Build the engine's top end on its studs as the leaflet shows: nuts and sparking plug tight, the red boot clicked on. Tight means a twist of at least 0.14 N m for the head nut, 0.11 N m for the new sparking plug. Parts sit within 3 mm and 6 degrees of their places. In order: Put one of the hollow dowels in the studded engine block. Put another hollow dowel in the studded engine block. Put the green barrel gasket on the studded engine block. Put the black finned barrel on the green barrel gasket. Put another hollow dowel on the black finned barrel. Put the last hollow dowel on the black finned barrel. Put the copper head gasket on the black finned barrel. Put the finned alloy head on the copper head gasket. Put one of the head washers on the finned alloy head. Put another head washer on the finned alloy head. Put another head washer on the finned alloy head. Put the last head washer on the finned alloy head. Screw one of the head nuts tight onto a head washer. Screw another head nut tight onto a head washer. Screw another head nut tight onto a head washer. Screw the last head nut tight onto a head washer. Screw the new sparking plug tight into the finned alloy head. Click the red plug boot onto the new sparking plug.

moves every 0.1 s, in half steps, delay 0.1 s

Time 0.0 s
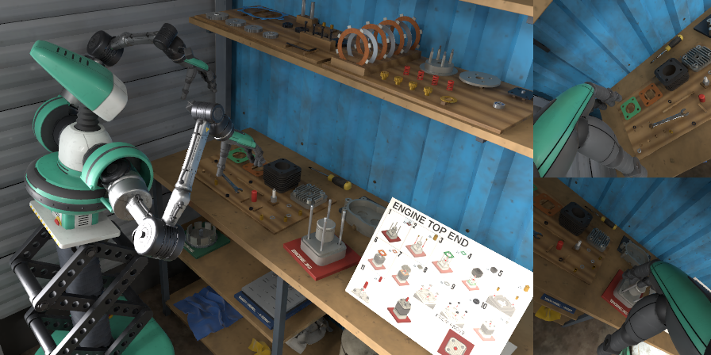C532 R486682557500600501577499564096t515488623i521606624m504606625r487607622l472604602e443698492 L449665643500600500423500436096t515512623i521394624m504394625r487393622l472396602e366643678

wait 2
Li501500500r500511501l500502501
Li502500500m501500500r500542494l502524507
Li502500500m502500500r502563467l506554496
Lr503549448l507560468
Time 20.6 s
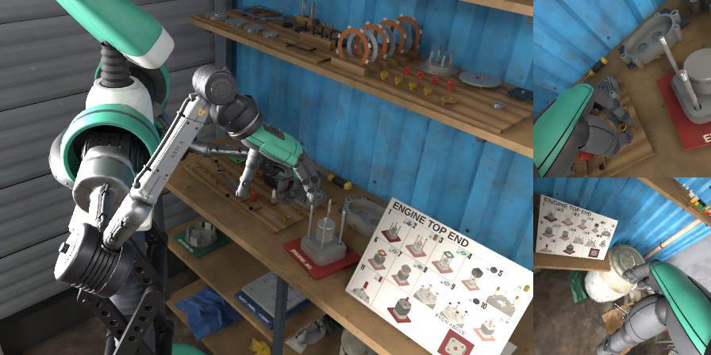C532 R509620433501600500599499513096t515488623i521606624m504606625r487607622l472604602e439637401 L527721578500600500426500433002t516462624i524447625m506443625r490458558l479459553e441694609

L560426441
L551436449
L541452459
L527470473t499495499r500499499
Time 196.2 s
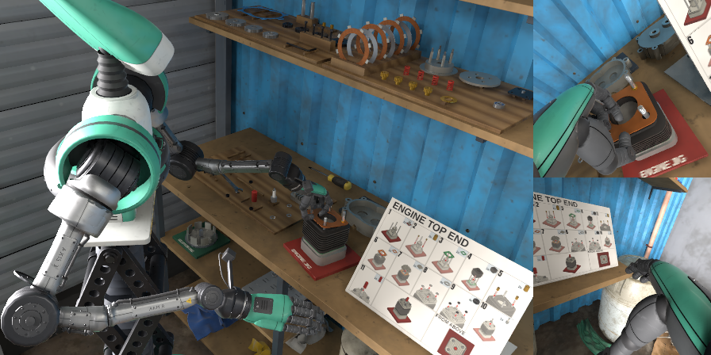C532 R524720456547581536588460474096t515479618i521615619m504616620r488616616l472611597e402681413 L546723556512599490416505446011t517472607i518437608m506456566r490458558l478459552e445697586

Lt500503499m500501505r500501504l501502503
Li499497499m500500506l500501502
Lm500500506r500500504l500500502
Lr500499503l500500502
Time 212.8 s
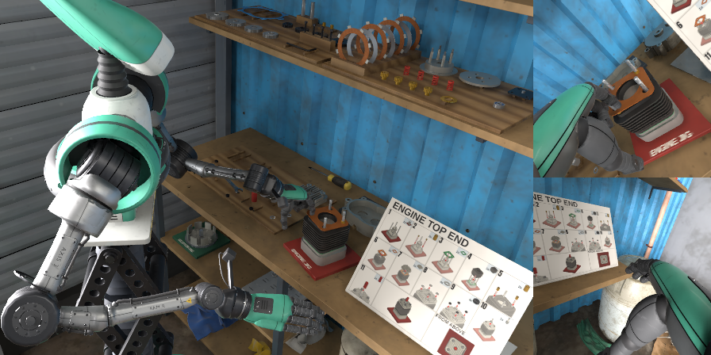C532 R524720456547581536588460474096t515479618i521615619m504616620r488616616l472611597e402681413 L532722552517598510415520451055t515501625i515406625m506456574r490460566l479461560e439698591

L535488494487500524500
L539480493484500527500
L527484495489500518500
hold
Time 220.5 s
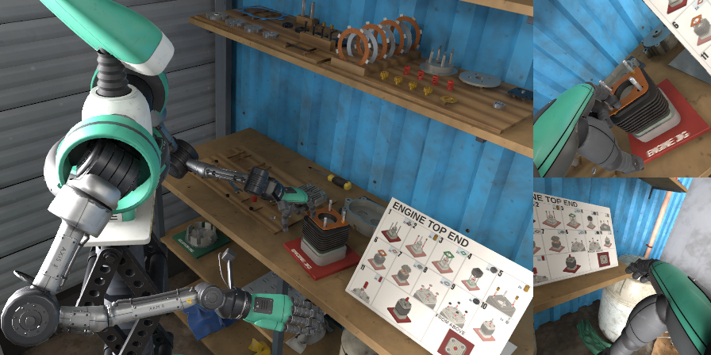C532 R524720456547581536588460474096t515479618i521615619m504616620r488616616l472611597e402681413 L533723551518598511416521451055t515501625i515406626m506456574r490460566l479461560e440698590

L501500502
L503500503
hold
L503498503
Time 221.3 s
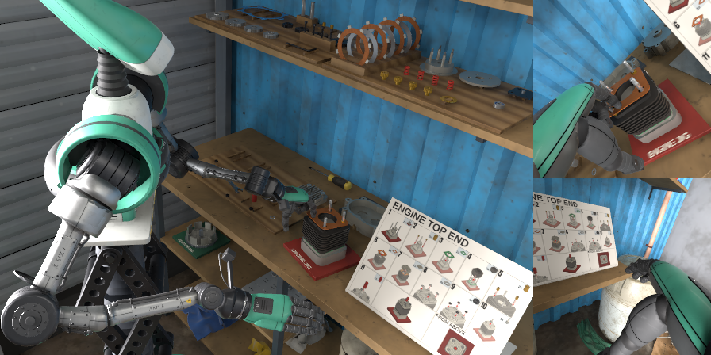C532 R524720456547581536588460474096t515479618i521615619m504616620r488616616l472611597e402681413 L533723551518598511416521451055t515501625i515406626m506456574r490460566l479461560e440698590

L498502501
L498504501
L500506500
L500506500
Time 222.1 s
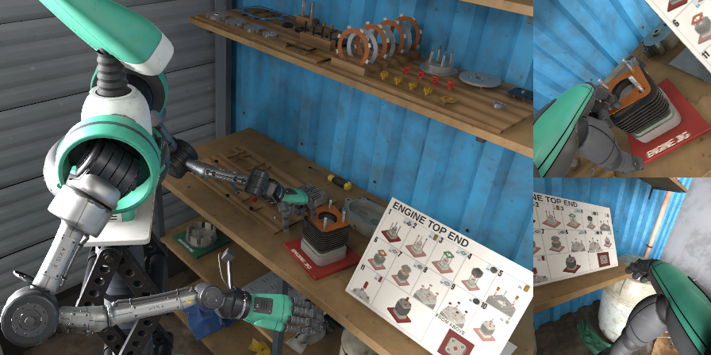C532 R524720456547581536588460474096t515479618i521615619m504616620r488616616l472611597e402681413 L533724551518598511416521451055t515501625i515405625m506456574r490460566l479461560e439698590

hold
hold
hold
hold
L500502503
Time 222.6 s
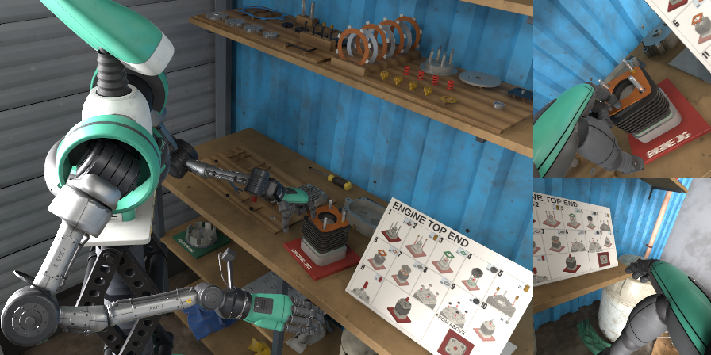C532 R524720456547581536588460474096t515479618i521615619m504616620r488616616l472611597e402681413 L533724552518598511416521451055t515501625i515406626m506456574r490460566l479461560e440698590

L501502504
L502502506
L502500506
L501498507i499500499
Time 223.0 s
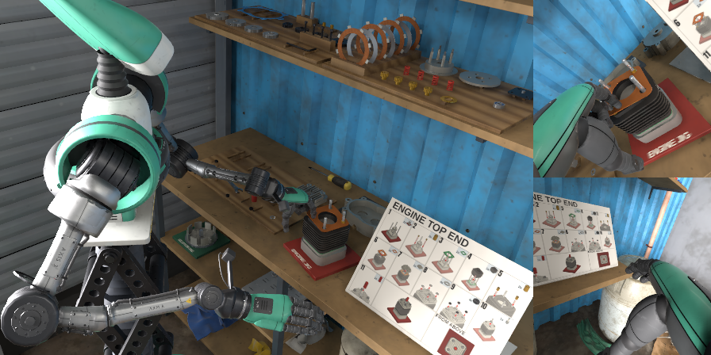C532 R524720456547581536588460474096t515479618i521615619m504616620r488616616l472611597e402681413 L533724552518598511416521451055t515501625i515406626m506456574r490460566l479461560e439698590

L498494504
L492486496
L485482489498500501500
L498488488494500508500i500500501
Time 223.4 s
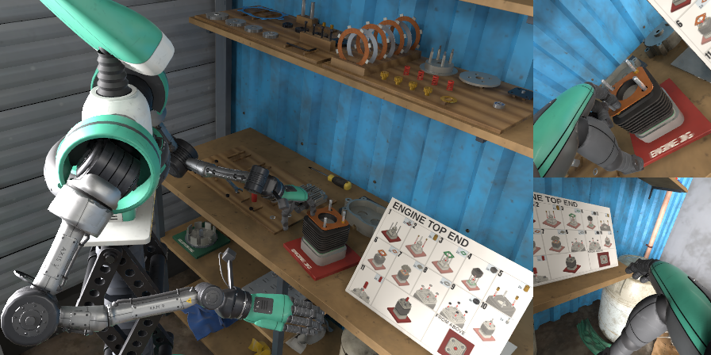C532 R525720456547581536588460474096t515479618i521615619m504616620r488616616l472611597e402681413 L532723552518598511416521451055t515501625i515406625m506456574r490460566l479461560e439698591

L518494493490500516500
L537488497488500523500
L541480496485500526500
L529484497489500518500
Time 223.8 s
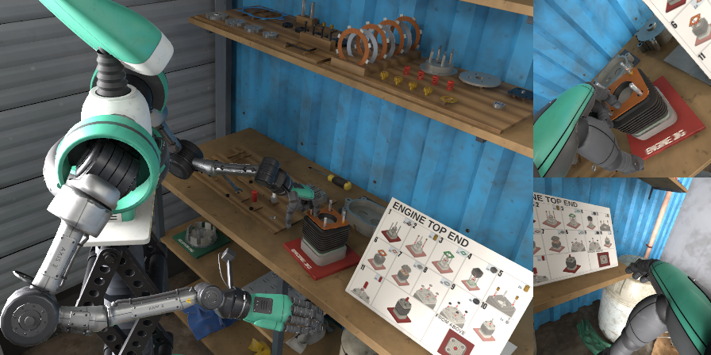C532 R524720456547581536588460474096t515479618i521615619m504616620r488616616l472611597e402681413 L536720551505600504414506450055t515501625i514406626m506456574r490460566l479461560e444697587

hold
hold
hold
L498498501
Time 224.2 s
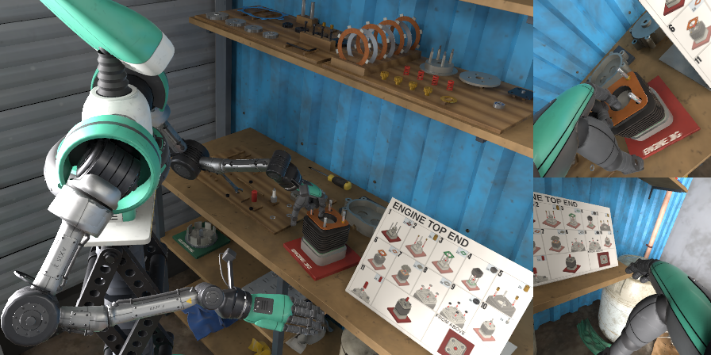C532 R524720456547581536588460474096t515479618i521615619m504616620r488616616l472611597e402681413 L538719550500600500414500450055t515501625i514406626m506456574r490460566l479461560e449695585

hold
hold
hold
L498498501
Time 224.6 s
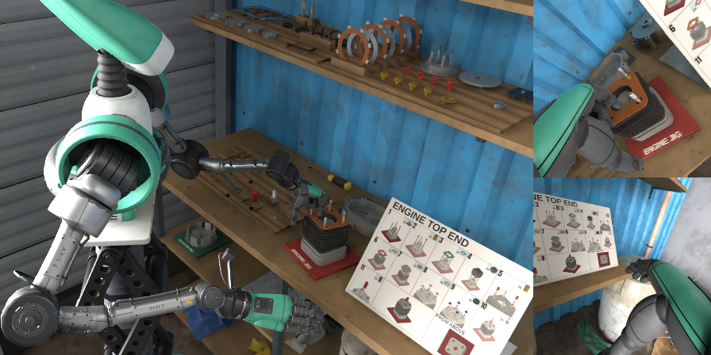C532 R525720456547581536588460474096t515479618i521615619m504616620r488616616l472611597e402681413 L538719550500600500414500450055t515501625i514406626m506456574r490460566l479461560e449695585

hold
hold
hold
hold
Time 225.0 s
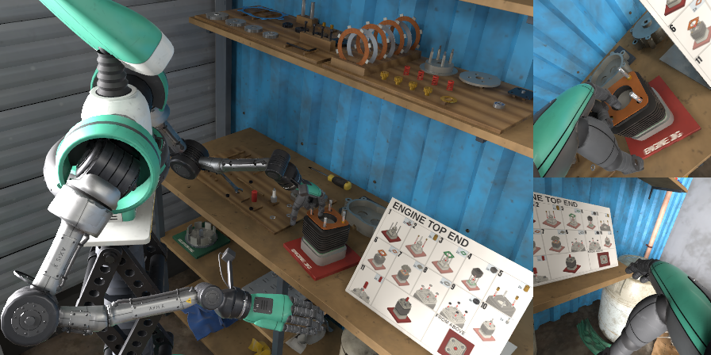C532 R524720456547581536588460474096t515479618i521615619m504616620r488616616l472611597e402681413 L538719550500600500414500450055t515501625i514406626m506456574r490460566l479461560e449695585

hold
L500500500
hold
L493498501503500495500
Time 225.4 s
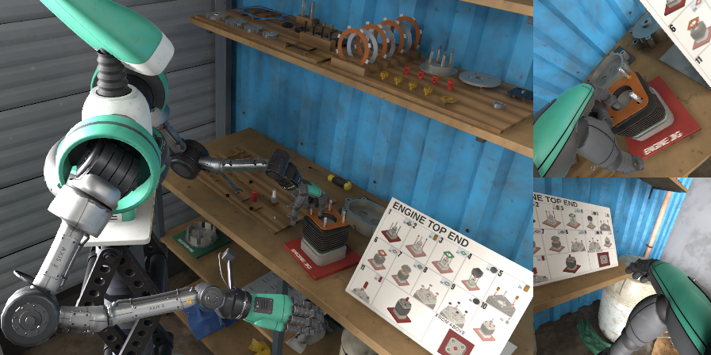C532 R524720456547581536588460474096t515479618i521615619m504616620r488616616l472611597e402681413 L538719550500600500414500450055t515501625i514406626m506456574r490460566l479461560e449695585

L487498500507500489500
L480504501508500485500
L479510502510500481500
L479516503510500481500
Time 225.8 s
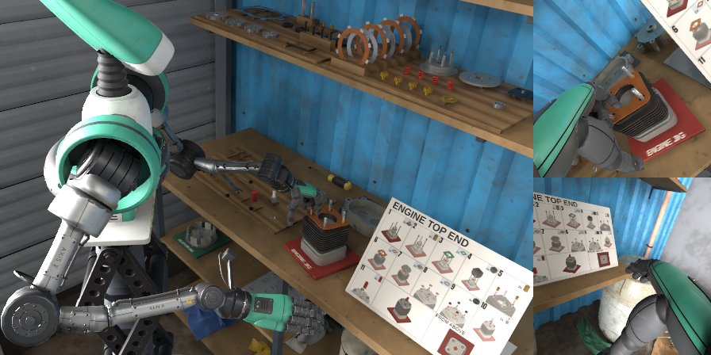C532 R524720456547581536588460474096t515479618i521615619m504616620r488616616l472611597e402681413 L535719551508600505414510450055t515501625i514406626m506456574r490460566l479461560e445696587

L480518501508500485500
L487518500506500492500
L497514500
L500508500502500499500
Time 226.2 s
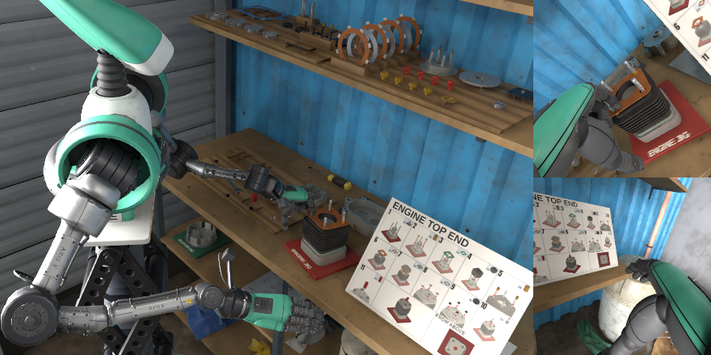C532 R524720456547581536588460474096t515479618i521615619m504616620r488616616l472611597e402681413 L532723551517598510415520451055t515501625i515406626m506456574r490460566l479461560e439698590

hold
hold
L503500503
L504500505
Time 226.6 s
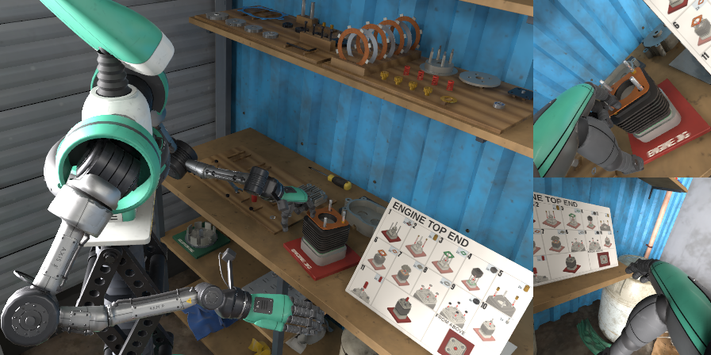C532 R524720456547581536588460474096t515479618i521615619m504616620r488616616l472611597e402681413 L533723551518598511416521451055t515501625i515406626m506456574r490460566l479461560e439698590

hold
L501498502
hold
hold
hold
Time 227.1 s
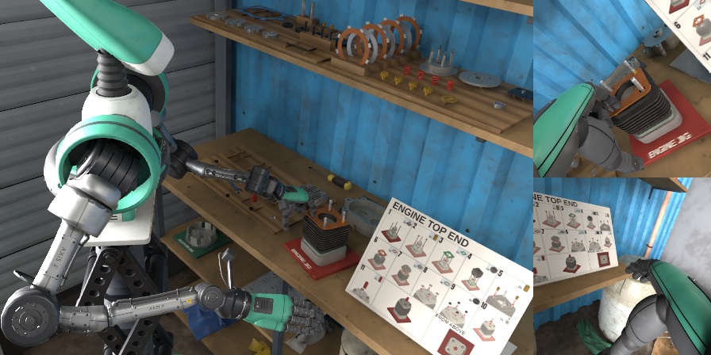C532 R524720456547581536588460474096t515479618i521615619m504616620r488616616l472611597e402681413 L533723552518598511416521451055t515501625i515406626m506456574r490460566l479461560e439698590

L500502500
L500506500
L500508500
L500508500
L500506500
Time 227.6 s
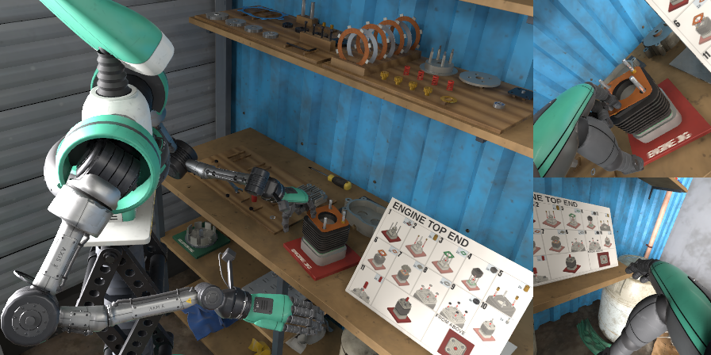C532 R524720456547581536588460474096t515479618i521615619m504616620r488616616l472611597e402681413 L533724552518598511416521451055t515501625i514406626m506456574r490460566l479461560e439698590

L500500500i501500500
hold
hold
hold
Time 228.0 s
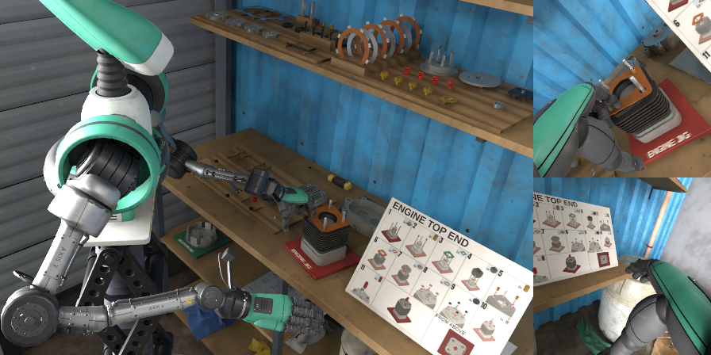C532 R524720456547581536588460474096t515479618i521615619m504616620r488616616l472611597e402681413 L533724552518598511416521451055t515501625i515405626m506456574r490460566l479461560e439698590

hold
hold
hold
L500500503
L501500504i500501500
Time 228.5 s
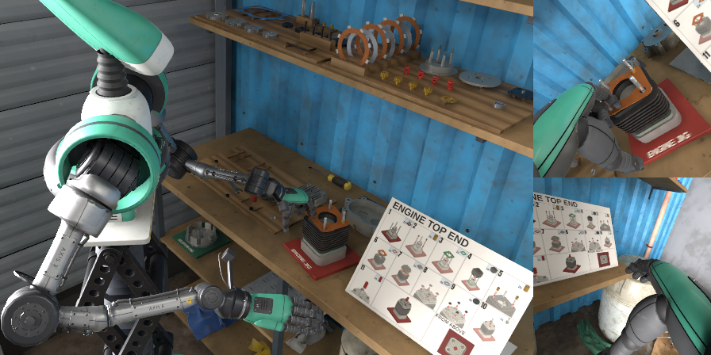C532 R524720456547581536588460474096t515479618i521615619m504616620r488616616l472611597e402681413 L533724552518598511416521451055t515501625i515405626m506456574r490460566l479461560e439698590

L500502506
L501500507i500501499
L502498506498498501500
L500494503
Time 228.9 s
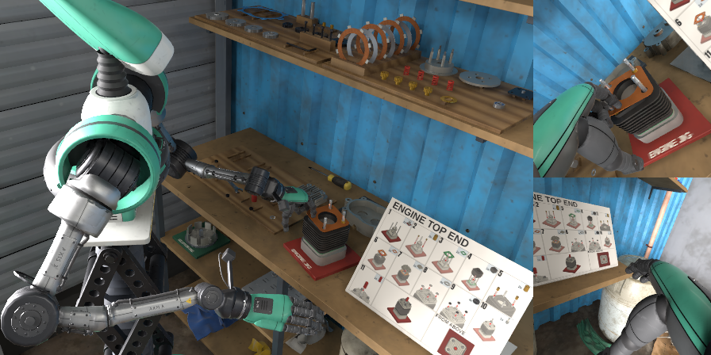C532 R524720456547581536588460474096t515479618i521615619m504616620r488616616l472611597e402681413 L533724553518598511416521451054t515501625i516407625m506456574r490460566l479461560e439698590

L490486495
L484482490i499499501
L497486490495500507500
L518494493490500516500
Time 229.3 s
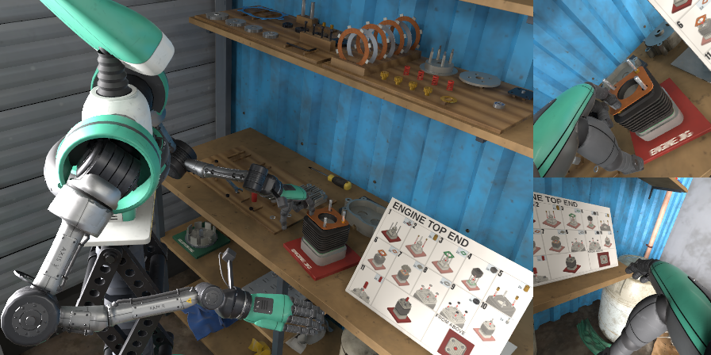C532 R524720456547581536588460474096t515479618i521615619m504616620r488616616l472611597e402681413 L532722552516598509416518450055t515501625i515405625m506456574r490460566l479461560e439698589

L537490495487500524500
L543482495485500526500e561476482
L529482497489500518500e545478494
Le518490500
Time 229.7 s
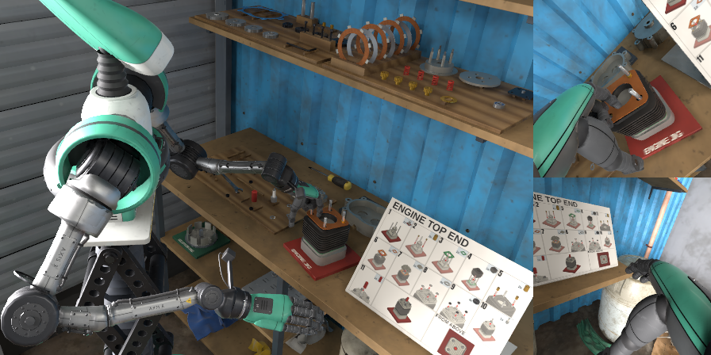C532 R525720456547581536588460474096t515479618i521615619m504616620r488616616l472611597e402681413 L538719550501600501414501449055t515501625i515406626m506456574r490460566l479461560e447696586

hold
hold
hold
hold
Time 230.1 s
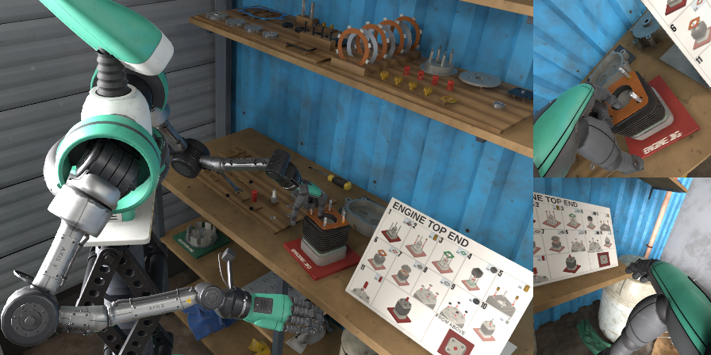C532 R524720456547581536588460474096t515479618i521615619m504616620r488616616l472611597e402681413 L538719550500600499414500449055t515501625i515406626m506456574r490460566l479461560e449694586

L496500501502500496500
L490498501505500490500
L480502501508500485500
L476508502511500482500
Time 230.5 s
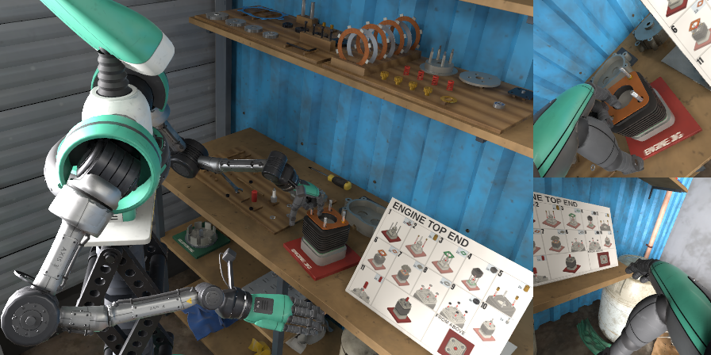C532 R525720456547581536588460474096t515479618i521615619m504616620r488616616l472611597e402681413 L537719550504600502414505449055t515501625i515406626m506456574r490460566l479461560e448695587

L476514502511500482500
L480516501510500484500
L487518500507500489500
L494516500503500495500
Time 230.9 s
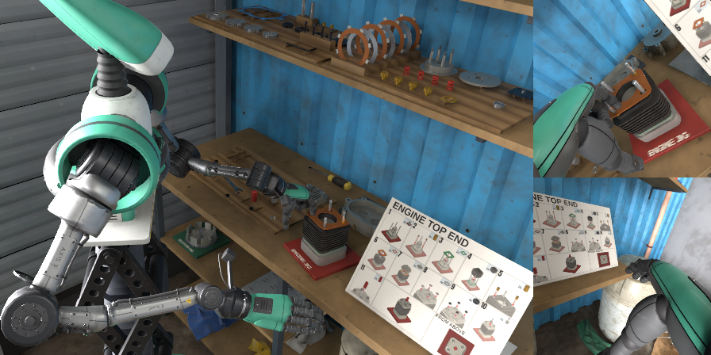C532 R524720456547581536588460474096t515479618i521615619m504616620r488616616l472611597e402681413 L533722551516598509416519450055t515501625i515406626m506456574r490460566l479461560e441697590

L500510500
hold
hold
hold
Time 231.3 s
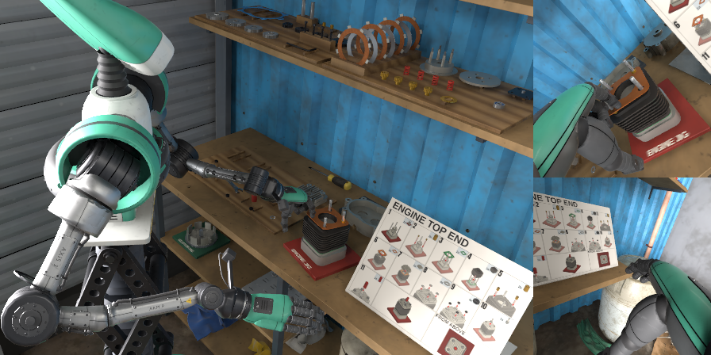C532 R524720456547581536588460474096t515479618i521615619m504616620r488616616l472611597e402681413 L532723551518598510416520450055t515501625i515406626m506456574r490460566l479461560e440698590

hold
hold
hold
hold
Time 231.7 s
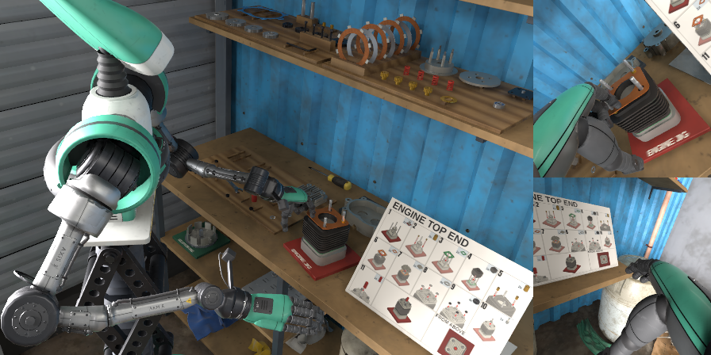C532 R524720456547581536588460474096t515479618i521615619m504616620r488616616l472611597e402681413 L532723551518598510416520450055t515501625i515406626m506456574r490460566l479461560e440698590

L501498502
L503498503
L503498503500502500500
L503500503
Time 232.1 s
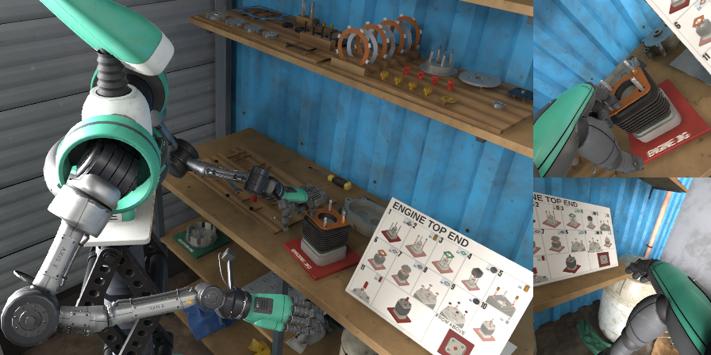C532 R524720456547581536588460474096t515479618i521615619m504616620r488616616l472611597e402681413 L533723551518598510416520450055t515501625i515406626m506456574r490460566l479461560e440698590

hold
hold
hold
hold
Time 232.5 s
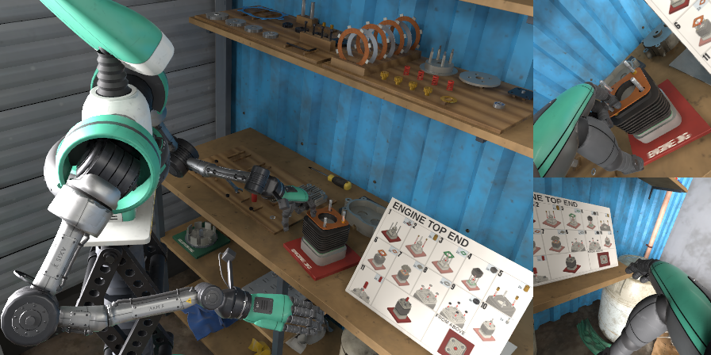C532 R524720456547581536588460474096t515479618i521615619m504616620r488616616l472611597e402681413 L533723552518598510416520451055t515501625i515406626m506456574r490460566l479461560e440697591

hold
L500502500
L500504500
L500506500
L500508500
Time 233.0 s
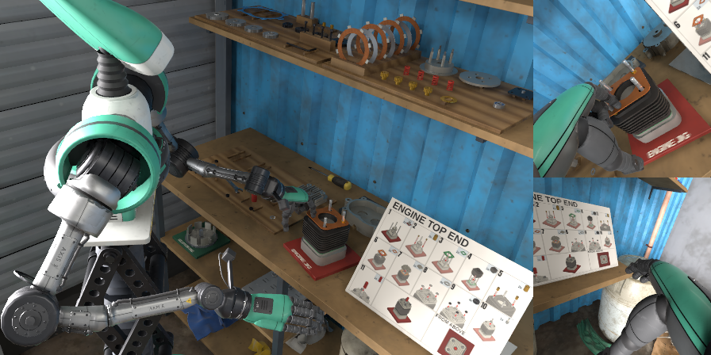C532 R524720456547581536588460474096t515479618i521615619m504616620r488616616l472611597e402681413 L533724552518598510416520451055t515501625i515406626m506456574r490460566l479461560e440697591

L500508500
L500506500
L500498500i501501500
hold
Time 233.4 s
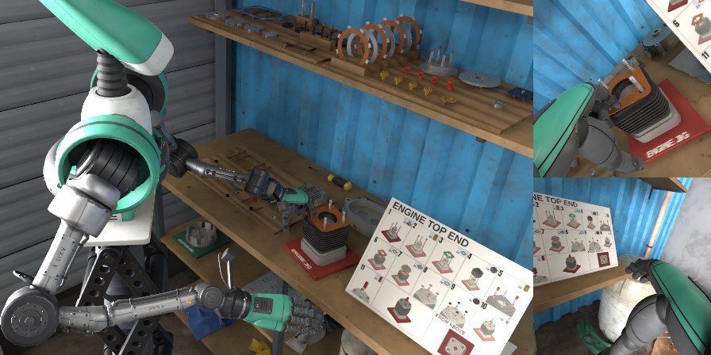C532 R524720456547581536588460474096t515479618i521615619m504616620r488616616l472611597e402681413 L533725552518598510416521451055t515501625i514405625m506456574r490460566l479461560e440698591

hold
hold
hold
hold
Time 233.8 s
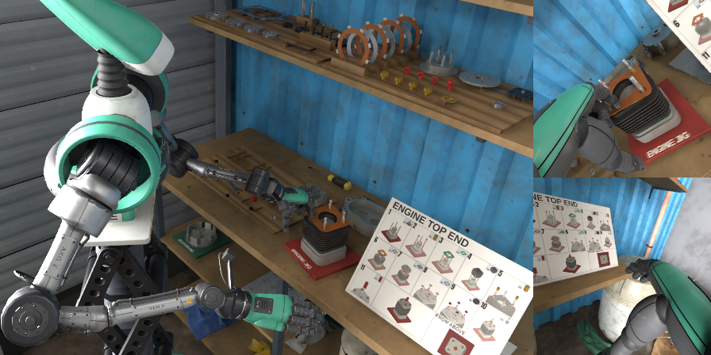C532 R524720456547581536588460474096t515479618i521615619m504616620r488616616l472611597e402681413 L533724552518598510416520451055t515501625i515406625m506456574r490460566l479461560e440698591

L500502503
L501502504
L501502507
L501500507
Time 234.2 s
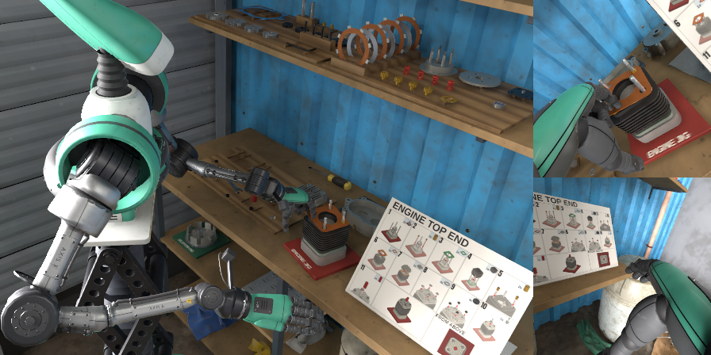C532 R524720456547581536588460474096t515479618i521615619m504616620r488616616l472611597e402681413 L533724552518598510416521451055t515501625i516406625m506456574r490460566l479461560e439697591

L501498504i499500500
L500494503
L492486496
L485482492
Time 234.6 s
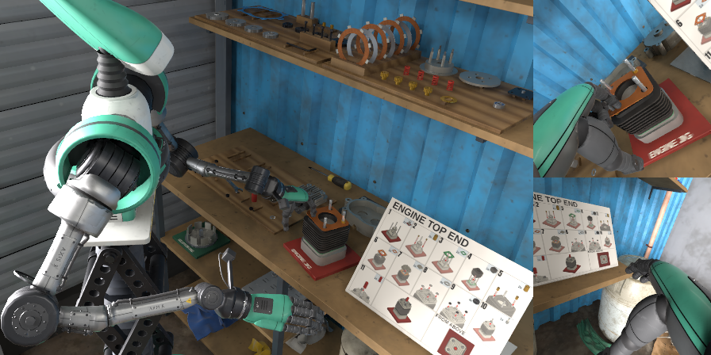C532 R524720456547581536588460474096t515479618i521615619m504616620r488616616l472611597e402681413 L533724553518598510416520451055t515501625i515406625m506456574r490460566l479461560e439697591

L497488490496500508500
L518494493493500516500
L536488496488498523500
L541480496485500526500
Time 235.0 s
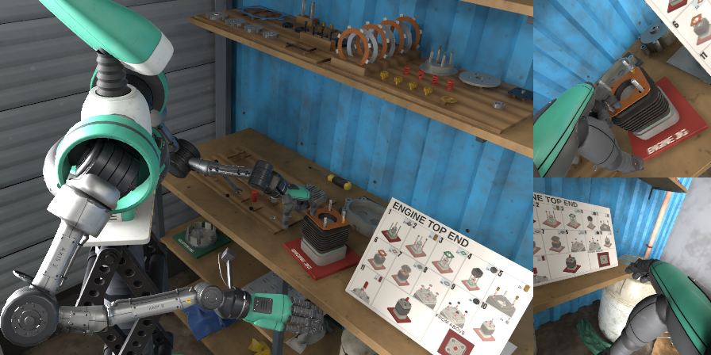C532 R524720456547581536588460474096t515479618i521615619m504616620r488616616l472611597e402681413 L535721551508600505414509450055t515501625i515406625m506456574r490460566l479461560e444696588

L529484497489500518500
hold
L500498500
hold
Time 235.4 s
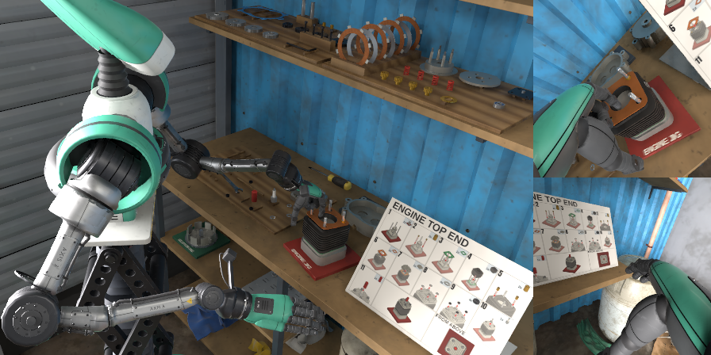C532 R525720456547581536588460474096t515479618i521615619m504616620r488616616l472611597e402681413 L538719550500600500414500449055t515501625i515406625m506456574r490460566l479461560e449695585

hold
hold
hold
hold
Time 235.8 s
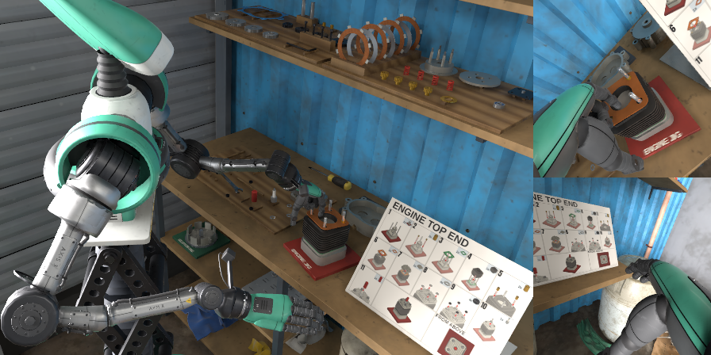C532 R524720456547581536588460474096t515479618i521615619m504616620r488616616l472611597e402681413 L538719550500600500414500449055t515501625i515406625m506456574r490460566l479461560e449695585

hold
L493498501502500496500
L488496502505500490500
L481502503508500485500
